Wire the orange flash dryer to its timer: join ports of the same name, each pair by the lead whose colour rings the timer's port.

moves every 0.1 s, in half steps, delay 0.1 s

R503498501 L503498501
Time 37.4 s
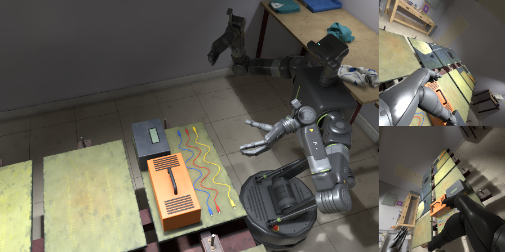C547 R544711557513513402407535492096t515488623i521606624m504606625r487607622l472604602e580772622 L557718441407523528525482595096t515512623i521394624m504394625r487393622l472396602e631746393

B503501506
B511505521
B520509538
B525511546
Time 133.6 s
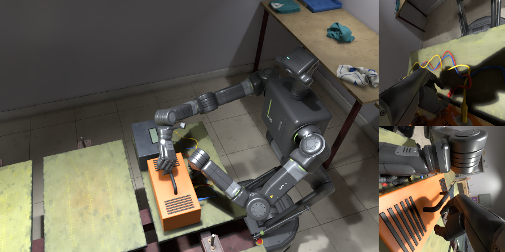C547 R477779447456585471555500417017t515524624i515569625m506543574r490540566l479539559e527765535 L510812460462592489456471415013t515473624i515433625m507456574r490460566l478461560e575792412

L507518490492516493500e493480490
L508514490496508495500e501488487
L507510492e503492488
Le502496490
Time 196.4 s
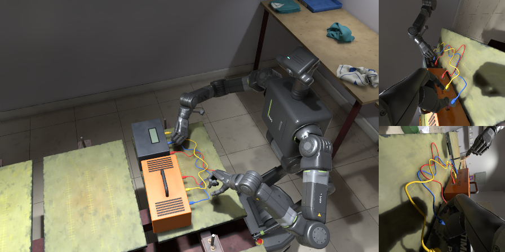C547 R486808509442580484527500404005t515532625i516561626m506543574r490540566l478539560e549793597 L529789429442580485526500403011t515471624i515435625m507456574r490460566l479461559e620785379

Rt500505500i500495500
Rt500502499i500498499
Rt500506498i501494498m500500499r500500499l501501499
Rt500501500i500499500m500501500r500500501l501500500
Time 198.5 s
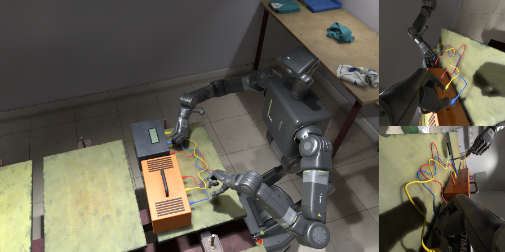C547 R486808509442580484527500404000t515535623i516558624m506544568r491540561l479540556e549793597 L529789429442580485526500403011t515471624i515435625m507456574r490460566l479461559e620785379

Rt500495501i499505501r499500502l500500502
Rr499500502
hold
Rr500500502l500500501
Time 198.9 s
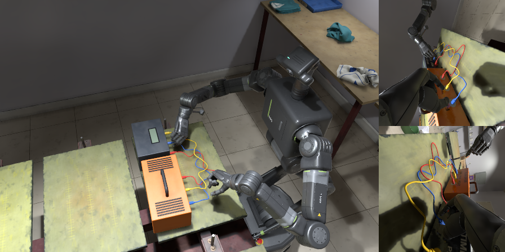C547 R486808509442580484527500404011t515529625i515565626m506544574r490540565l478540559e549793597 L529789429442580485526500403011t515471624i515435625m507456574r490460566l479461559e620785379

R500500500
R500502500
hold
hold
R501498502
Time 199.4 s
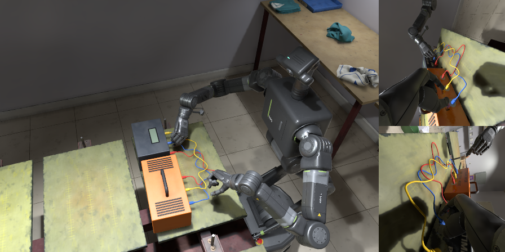C547 R486808509442580484527500404011t515529625i515565626m506544574r490540566l478540559e549794597 L529789429442580485526500403011t515471624i515435625m507456574r490460566l479461559e620785379

hold
Rt500504500i501496500
Rt500506500i501494500
Ri501494500
Rt500505500i501494500
Rt500502499i500498499
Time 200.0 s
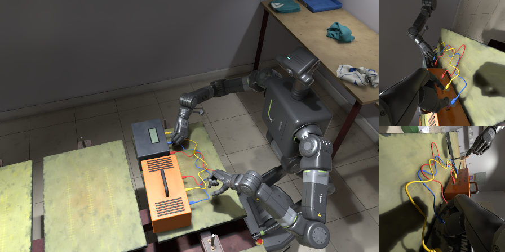C547 R486808509442580484527500404003t515534625i516559626m506544574r490540566l478540559e549794597 L529789429442580485526500403011t515471624i515435625m507456574r490460566l479461559e620785379

Rt500506498i500494498m500500499r500500499l501500500
Rt500502500i500498500m500500501r500501500l501500501
Rt500502500i500498500
Rt500505498i501494498m500500498r500500498l500500499
Rt501509497i502491496r500500497l500500497
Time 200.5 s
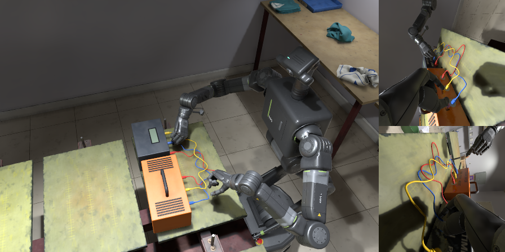C547 R486808509442580484527500404000t515537624i516556626m506544574r490541566l479540560e549794597 L529789429442580485526500403011t515471624i515435625m507456574r490460566l479461559e620785379

Rt501510497i502490497m500500497
Rm500500497r500500497l501501497
Ri501490497m500500497r500500497
Rt500510497m500500497l501501498
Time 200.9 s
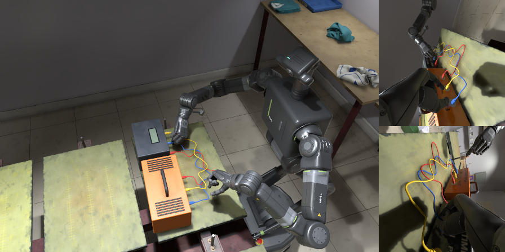C547 R486808509442580484527500404000t516538624i517555625m506544570r490540562l479540556e549794597 L529789429442580485526500403011t515471624i515435625m507456574r490460566l479461559e620785379

Rm500500497r500500497l500500498
Rt501509497m500500497l500500498
Ri502492497m500500497r500501497l500500498
Rt500508498m500500497l500501498
Rt500507498i501493498m500500497r500501498
Rm500501498r500501499
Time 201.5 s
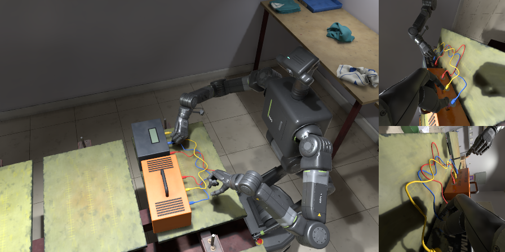C547 R486808509442580484527500404000t516538624i517554625m507544565r490541558l479541553e549794597 L529789429442580485526500403011t515471624i515435625m507456574r490460566l479461559e620785379

R498496501
R494494501t500506498i501494498
R487494499t500505499i501495499m500499502r499500501l500499501
R482496499t500504499i501496499m500499503r500500502l500499502
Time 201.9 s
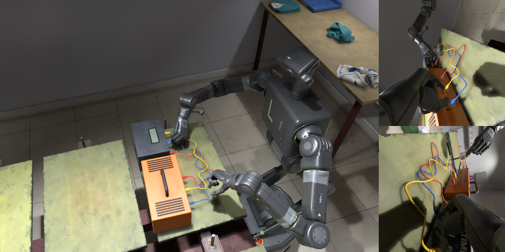C547 R486808509442580484527500404000t516538624i517555626m507545563r490542557l478542552e549793597 L530789429442580485526500403011t515471624i515435625m507456574r490460566l479461559e620785379

R480498500t499503499i500497499m500499504r500500503l501499503
R478498501m500500504r500499503
R478498499m500500504r500499503l501499502
R479498498t498502499r500499503l500499502
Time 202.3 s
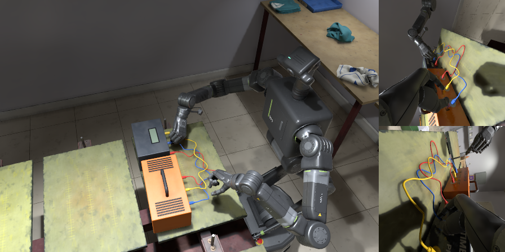C547 R484808509443580484527500404000t518538624i517555626m507544568r490541560l479540555e547793596 L530789429442580485525500403011t515471624i515435625m507456574r490460566l479461559e620785379

R478498501t497503499
R477498504t497505499i500495499r500500501
Rt498508498i501492498m500500499r500501498l500501499
Rt498509498i501492497m500500497r500500497l501501498
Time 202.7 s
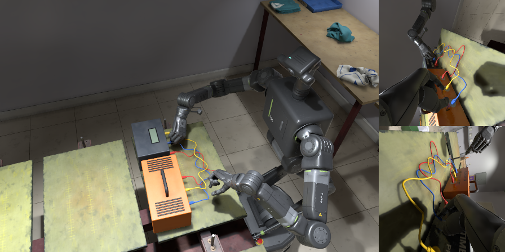C547 R484808509443581484528500404000t518538624i517555626m507544570r490540563l478539557e547793596 L530789429442580485525500403011t515471624i515435625m507456574r490460566l479461559e620785379

R477500504t497507498i500493497r500500497
Rt497505499i500495498r500501498l500500498
Rt497504499i500496499r500501500
R479500503t497503499i500496499m500500501l500500501
R492500506t497500499i499499499m500500502r500500502
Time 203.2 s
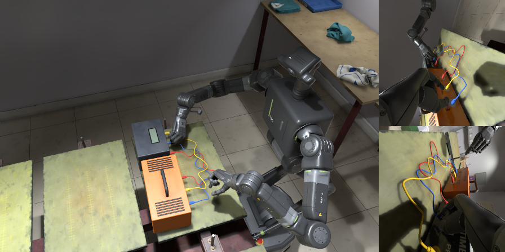C547 R484808509443581484528500404000t518538625i517556626m507544567r490542560l478540554e547793596 L530789429442580485525500403011t515471624i515435625m507456574r490460566l479461559e620785379

R504502509t497495500i499505500m500500505r499500503
R509504511t497491500i498508499m500500506r499501503l500500502
R513500509t498491500i498508499r500500502
R513492505r500500502l500500502
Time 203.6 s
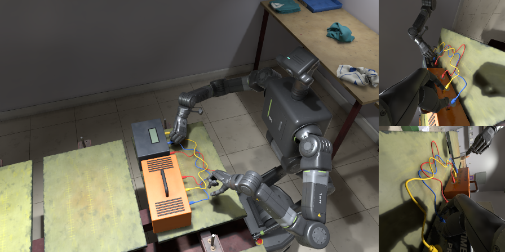C547 R485808511442580484527500404005t516533624i516561625m507544573r490542563l478540556e548793598 L529789428442580485526500403011t515471624i515435625m507456574r490460566l479461559e620785379

R509480505l500500502
R504470514i500501500r500500502
R497464528r500499501
R488470551r500499501
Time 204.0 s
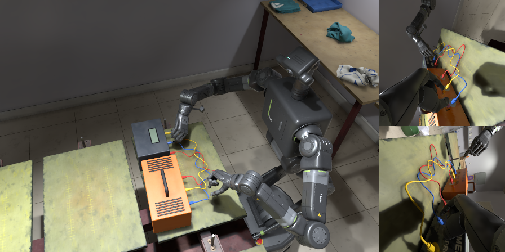C547 R486804513442580484527500404011t515529624i515565625m507544574r490542565l478540558e549792599 L529789429442580485526500403011t515471624i515435625m507456574r490460566l479461559e620785379

R482480567r500499501l501499501
R484490562
R489492543
R493496523
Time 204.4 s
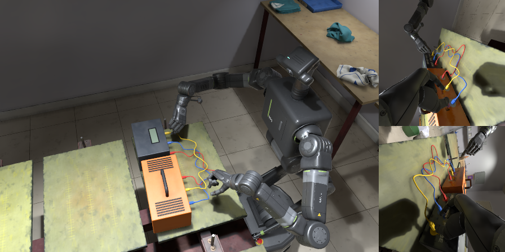C547 R483801524442580484527500404011t515529624i515565625m507544574r490541566l479539559e551788606 L529789429442580485525500403011t515471624i515435625m507456574r490460566l479461559e620785379

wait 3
R502498499
hold
hold
R502498499
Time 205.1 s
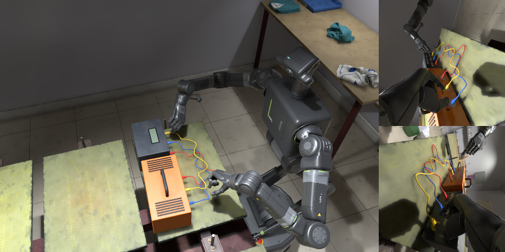C547 R483800526442580484527500404011t515529624i515565625m507544574r490540566l479539559e552787608 L529789429442580485526500403011t515471624i515435625m507456574r490460566l479461559e620785379

hold
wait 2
R497518499
R495536498
R497540499
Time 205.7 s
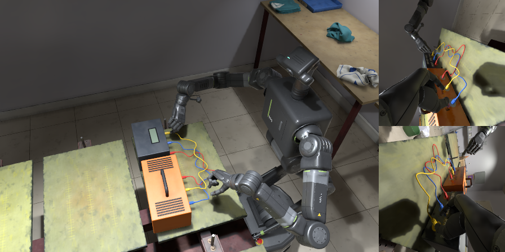C547 R483803525442580484527500404011t515529624i515565625m507544574r490540566l479539559e552787607 L529789429442580485526500403011t515471624i515435625m507456574r490460566l479461559e620785379

R498528501
R502516499
hold
hold
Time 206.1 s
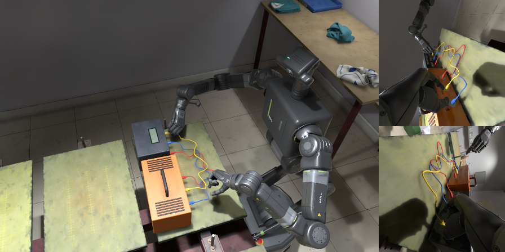C547 R482808525442580484527500404011t515529624i515565625m507544574r490540566l479539559e553789607 L529789429442580485526500403011t515471624i515435625m507456574r490460566l479461559e620785379

hold
Rt500502500i500499500
Rt500504500i500497500
R500496500
Rt500504500i500497500
Rt500503500i500497500
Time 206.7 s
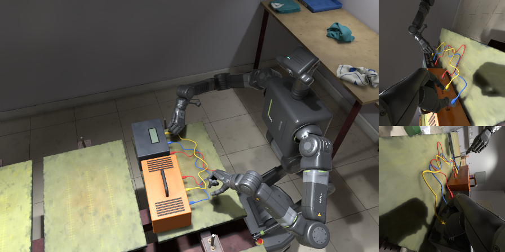C547 R482808525442580484527500404007t515532624i515563625m507544574r490540566l479539559e553789607 L529789429442580485526500403011t515471624i515435625m507456574r490460566l479461559e620785379

Rt500503500i500497500
Rt500503500i500497500
Rt500503500i500497500
Rt500503500i501497500
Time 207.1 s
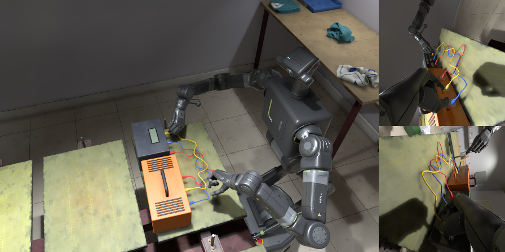C547 R482808525442580484527500404001t515535624i516559625m507544574r490540566l479539559e553789607 L529789429442580485526500403011t515471624i515435625m507456574r490460566l479461559e620785379

Rt499500500i500499500
Rt500504499i500497499m500499499r500500499
Rt501508497i501494497m500500497r500500497l500500497
Rt501510496i502492497l501500497
Rt501507498i501495499m500500497r500500497
